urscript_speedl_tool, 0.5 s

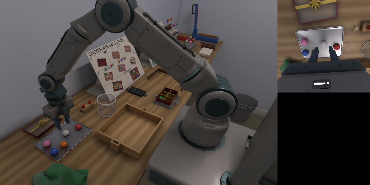R -295 565 560, 1 100 0, 50 0 86, 35. Base. Camera 636, 3 56 83, 100 -6 0

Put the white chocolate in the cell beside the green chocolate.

speedl(in_tool([-0.001, 0.000, 0.024, 0.00, 0.00, 0.00]), a=5)
rq_move(173)
set_base([0.000, 0.000, 0.000])
